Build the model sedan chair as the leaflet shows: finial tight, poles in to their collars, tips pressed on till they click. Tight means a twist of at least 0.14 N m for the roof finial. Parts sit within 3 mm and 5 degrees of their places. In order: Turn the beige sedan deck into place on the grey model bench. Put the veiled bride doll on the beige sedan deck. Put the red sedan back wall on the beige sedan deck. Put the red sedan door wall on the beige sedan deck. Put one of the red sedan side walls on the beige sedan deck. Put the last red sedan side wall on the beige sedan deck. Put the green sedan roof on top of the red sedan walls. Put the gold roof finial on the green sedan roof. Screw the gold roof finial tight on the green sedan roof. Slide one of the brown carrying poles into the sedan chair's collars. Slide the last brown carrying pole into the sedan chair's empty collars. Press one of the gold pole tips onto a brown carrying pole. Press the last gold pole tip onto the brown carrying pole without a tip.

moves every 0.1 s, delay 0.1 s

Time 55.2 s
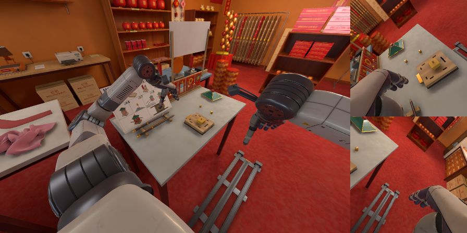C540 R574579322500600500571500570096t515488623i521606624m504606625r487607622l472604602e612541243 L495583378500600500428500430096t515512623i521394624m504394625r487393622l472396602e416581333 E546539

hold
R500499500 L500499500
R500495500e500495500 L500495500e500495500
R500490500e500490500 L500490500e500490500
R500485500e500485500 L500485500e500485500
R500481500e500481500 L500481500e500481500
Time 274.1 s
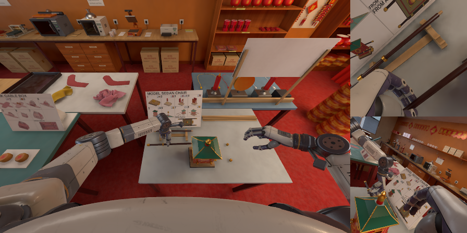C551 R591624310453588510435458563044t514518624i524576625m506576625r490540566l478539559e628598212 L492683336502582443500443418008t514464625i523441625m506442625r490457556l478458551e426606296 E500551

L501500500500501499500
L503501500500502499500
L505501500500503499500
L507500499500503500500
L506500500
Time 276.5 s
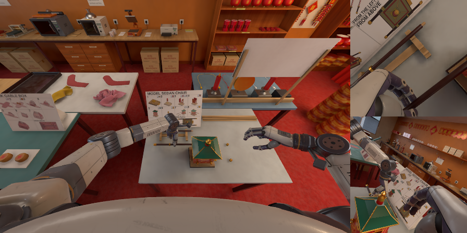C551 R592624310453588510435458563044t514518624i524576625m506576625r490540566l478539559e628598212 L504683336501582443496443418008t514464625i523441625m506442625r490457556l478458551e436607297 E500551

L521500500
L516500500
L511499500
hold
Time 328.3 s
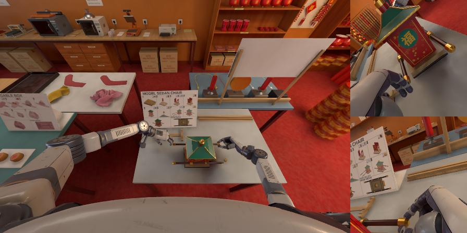C551 R578684336414551507508500600005t517533624i516561626m507545562r490543556l478542551e598628238 L487685337514599500401514499052t515487624i523420625m506420625r490460566l479461559e407601289 E500551

Rt500490500i500509500m500500502r500499502l500499501
Rt499492500m500499507r500498506l501498505
Rt498495500m500499505r500498505l500499504
Rm499500506r500497504l500499503
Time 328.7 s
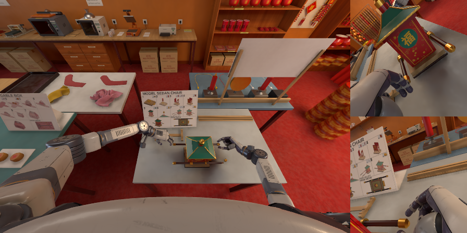C551 R578684336414551507508500600017t517524624i515569626m507544566r490541559l478540554e598628238 L487685337514599500401514499052t515487624i523420625m506420625r490460566l479461559e407601289 E500551

Rm499500506r500499505l501498503
hold
Rm500499504l501499503
Rm500500502r500500502
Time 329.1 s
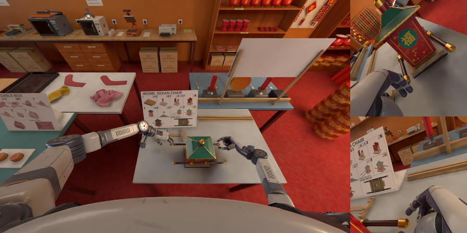C551 R578684336414551507508500600019t516523624i516570626m506544573r490540565l479538558e598628238 L487685337514599500401514499052t515487624i523420625m506420625r490460566l479461559e407601289 E500551

Rr500500501
Rl500501501
hold
R504500499 L498496500
R513500500 L493489500
R523495500500498499500 L489484500
R529486500500496497500 L489484500
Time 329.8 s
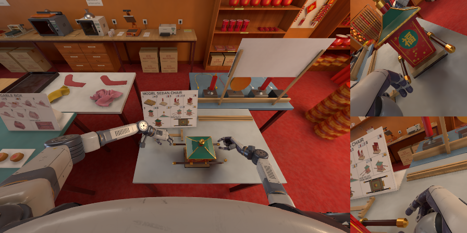C551 R580684336414551507508500600018t516523624i516570626m506544574r490540566l479539559e598628238 L486683337514599500401514499052t515487624i523420625m506420625r490460566l479461559e405600289 E500551

R528480498500492493500 L491487500
R521482496500487489500 L494491500
R511489495501482485500 L496495500
R503496494502478482500
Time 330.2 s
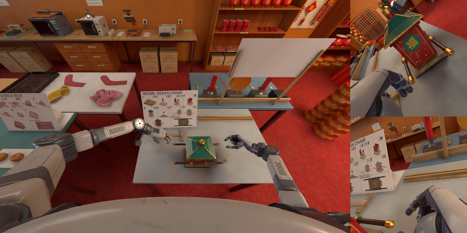C551 R590678335418558499499499600018t516523624i516570626m506544574r490540566l479539559e606623240 L482678337514599500401514499052t515487624i523420625m506420625r490460566l479461559e401597288 E500551

R498501493503476481500
R496503493505475480500 L500500500
R496503492507474481500
R496502491509474481500
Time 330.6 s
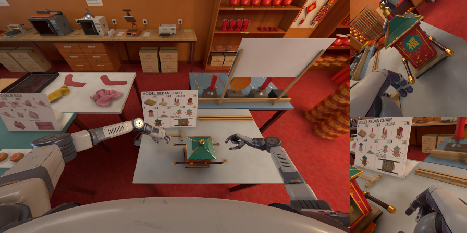C551 R591678332438576480468499595018t516523624i516570626m506544574r490540566l479539559e612618244 L482678337514599500401514499052t515487624i523420625m506420625r490460566l479461559e401597288 E500551

R495502490510475482500
R495503490512475483500
R495504489513475484500
R496504489514475485500
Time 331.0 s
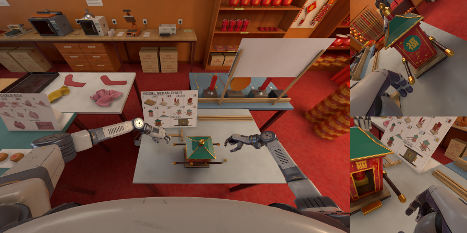C551 R591680328467591475438499578018t516523624i516570626m506544574r490540566l479539559e615616245 L482678337514599500401514499052t515487624i523420625m506420625r490460566l479461559e401597288 E500551

R496504488515475486500
R496504487516474488500
R496504487517474490500
R497504487518475491500
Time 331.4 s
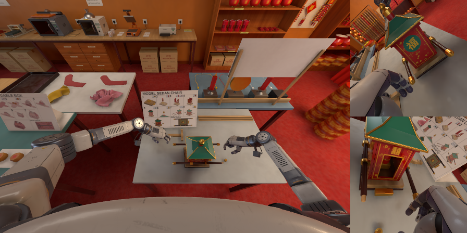C551 R590682324492599488415499553018t516523624i516570626m506544574r490540566l479539559e618614242 L482678337514599500401514499052t515487624i523420625m506420625r490460566l479461559e401597288 E500551

R498504487519475493500
R499504487520475495500
R499505487520475496500
R499506487521475498500
